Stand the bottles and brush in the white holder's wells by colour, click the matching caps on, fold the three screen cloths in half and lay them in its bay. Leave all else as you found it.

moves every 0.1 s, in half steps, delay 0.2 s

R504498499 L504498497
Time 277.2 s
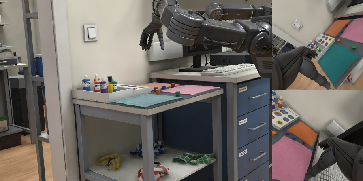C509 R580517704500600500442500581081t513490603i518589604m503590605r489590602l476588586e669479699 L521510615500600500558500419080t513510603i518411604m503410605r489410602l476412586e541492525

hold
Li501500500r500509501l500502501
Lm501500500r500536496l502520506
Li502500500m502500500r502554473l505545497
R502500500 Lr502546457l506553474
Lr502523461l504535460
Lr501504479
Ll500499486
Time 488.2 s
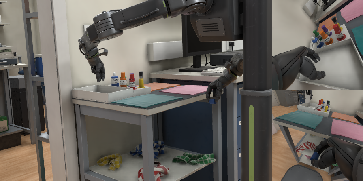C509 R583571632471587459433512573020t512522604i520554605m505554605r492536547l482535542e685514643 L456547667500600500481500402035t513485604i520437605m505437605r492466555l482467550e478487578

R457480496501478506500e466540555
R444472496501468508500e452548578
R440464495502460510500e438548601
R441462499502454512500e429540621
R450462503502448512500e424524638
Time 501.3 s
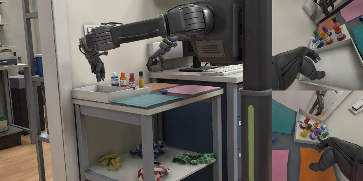C509 R523544721500600500402500480044t512511605i520567605m506567605r492534556l482533550e620499722 L456546667500600500481500402035t513485604i520437605m505437605r492466555l482467550e476498575

R455502551502480500500
R461502542502482500500
R468502535502486502500
R476500525502488502500
R483500517
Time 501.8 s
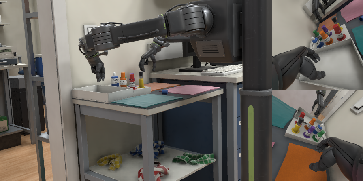C509 R514544731500600499406500466044t512511605i520567605m506567605r492534556l482533550e606500719 L456547667500600500481500402035t513485604i520437605m505437605r492466555l482467550e476498575

R490498510500494500500
hold
R500498502
hold
hold
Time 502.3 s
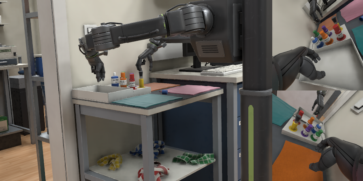C509 R511544734500600499408500462044t512511605i520567605m506567605r492534556l482533550e601500718 L456547667500600500481500402035t513485604i520437605m505437605r492466555l482467550e476498575

hold
Lt500502501i500497501m500503499
Lt500510501i498489501m499514491
Lt500519500i496480500m499525475
Lt500522498i494478498m500523465
Lt500518498i494484498m501513468
Lm501504483
Lm501502494
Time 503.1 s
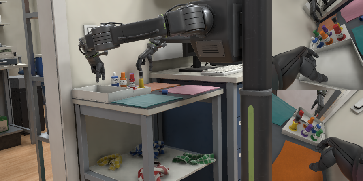C509 R511544734500600500408500462044t512511605i520567605m506567605r492534556l482533550e601500718 L456547667500600500481500402052t513504605i515415605m504462576r492466555l482467550e476498575

Lm500500496
hold
hold
hold
hold
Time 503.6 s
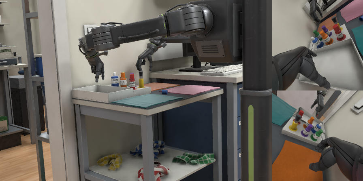C509 R511544734500600500408500462044t512511605i520567605m506567605r492534556l482533550e601500718 L456547667500600500481500402060t513511603i513412604m505463562r492466555l482467550e476498575

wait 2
L507494497t500499500i500499500
L515488491t500497501i500502501
L526480485500502500500t500497501
L537472481t500494501
L552464476500504500500t500496501i500503501
L566462473500506502500t500491502i500506502m500500499r500500499
L579466477503506504500t500498500i500501500m500500501r500499500
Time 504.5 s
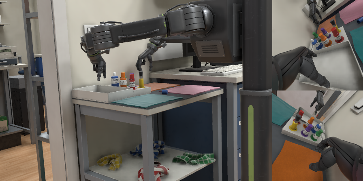C509 R511544734500600500408500462044t512511605i520567605m506567605r492534556l482533550e601500718 L460543665500600500480500402054t513506604i513415605m505463562r492466555l482467550e475496571

L586476484503506506500t500496500i500503500m500500501r500499500
L592490493503506507500t500499499i500501499m500500501r500500501
L596502500501506508500t500498499i500505499
L597508506502504510500t500497500e499496506
L597512508502504510500t500496500i500505500e499496514
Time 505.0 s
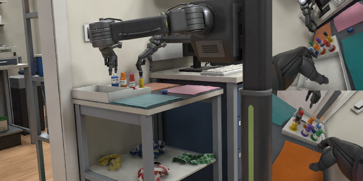C509 R511544734500600500408500462044t512511605i520567605m506567605r492534556l482533550e601500718 L476538662495600502477501403046t513500605i513420606m505464563r492466556l482467550e475494565

L595512509504504509500t500495500i500506500
L595514509504506509500i500507500
L595514509504506511500t500496500i500506500
L595516509504504511500t500496500i500506500
L594516513504504511500
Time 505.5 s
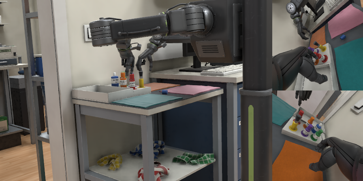C509 R511544734500600500408500462044t512511605i520567605m506567605r492534556l482533550e601500718 L496541664488599504474500404036t513495604i513429605m505463563r492466556l482467550e475494569

L593516517504504511500t500497500i500504500
L590518524504504511500t500496500i500502500
L589520528505502513500t500496500
L586522535505502513500t500499500e520524586
L582524537505502513500t500494499i500508499m500500499r500500499e527524591
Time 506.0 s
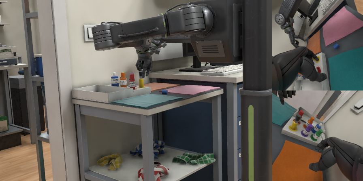C509 R511544734500600500408500462044t512511605i520567605m506567605r492534556l482533550e601500718 L514545668480598507471500404028t513490604i513435605m505464563r492466556l482467550e476499581

L577524541505500513500t500498500i500501500e531524590
L571528540505500513500t500493499i500506499e534526583
L559534534504500511500t500501501i500496501
L546538526t500501500
L530540517503500506500
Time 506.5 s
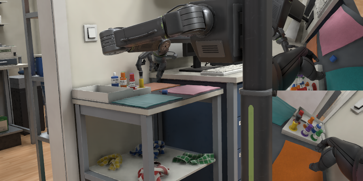C509 R511544734500600500408500462044t512511605i520567605m506567605r492534556l482533550e601500718 L529550676470595509471500404020t513484604i513439605m505464562r492466555l482467550e483504598

L518538507t500501500
L507530503
L504522499
L502512498
hold
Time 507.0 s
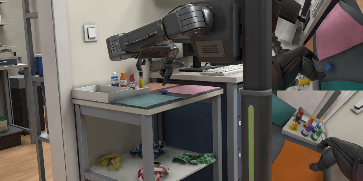C509 R511544734500600500408500462044t512511605i520567605m506567605r492534556l482533550e601500718 L534558679467594510470500404024t513486604i513435606m505464562r492466555l482467550e486509602

hold
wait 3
L500498498
L498500498
hold
hold
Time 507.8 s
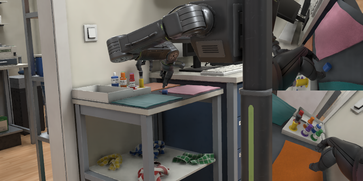C509 R511544734500600500408500462044t512511605i520567605m506567605r492534556l482533550e601500718 L534559679467594511470500404024t513486604i513435606m505464562r492466555l482467550e486510602

hold
hold
L502498498
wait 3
L502502498500502500500
L501508496
L501514496500504500500
L501520496500506500500
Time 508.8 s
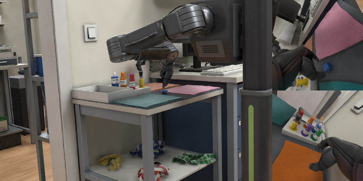C509 R511544734500600500408500462044t512511605i520567605m506567605r492534556l482533550e601500718 L534559679467594511470500405024t513486604i513435606m505464562r492466555l482467550e486510602

L503524495
L503526495500506500500
L501522496
L502520498
L502514498
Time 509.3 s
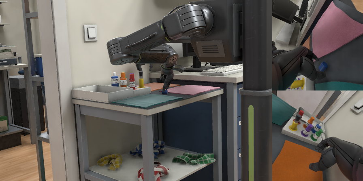C509 R511544734500600500408500462044t512511605i520567605m506567605r492534556l482533550e601500718 L535564679468594512466500406024t513486604i513435606m505464562r492466555l482467550e486512601

L502510498
hold
L500502498
hold
Lt500495500i500506500
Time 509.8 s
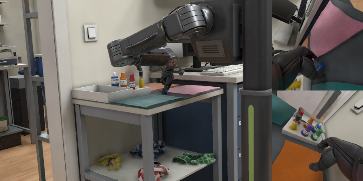C509 R511544734500600500408500462044t512511605i520567605m506567605r492534556l482533550e601500718 L535567679468594512466500406024t513486604i513435606m505464562r492466555l482467550e487513600

hold
Lt500495500i500506500
Lt500495500i500507500
Lt500496500i500506500
Lt500496500i500507500
Lt500496500i500507500
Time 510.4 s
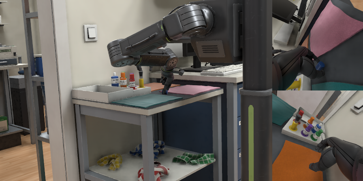C509 R511544734500600500408500462044t512511605i520567605m506567605r492534556l482533550e601500718 L535567679468594512466500406014t513480605i513443606m505464562r492466555l482467550e487514600

Lt500495500i501507500
Lt500498500i500504499
Lt500494498i501508497m500500499r500500499l500500499
Lt500492497i501509496m500500497r500500497l500500498
Lt501489497i502510497l501500498
